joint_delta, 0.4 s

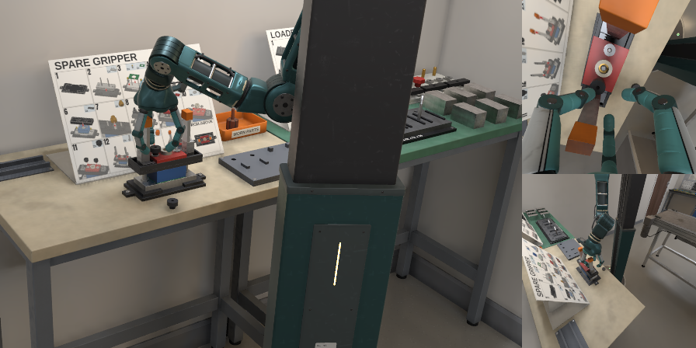R joints -86 10 105 -37 -96 -123, 169 367 128, 0 -1 -100, -95 -32 0, 46, tips 0 -33 152, 27 15 152, -27 16 152. Torso joints 836. Base. Camera -1447 372 821, 90 -14 -42, -12 -99 8

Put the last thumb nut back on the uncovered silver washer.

R464419591538544418504t500500501i502502501m498502501 B500500500
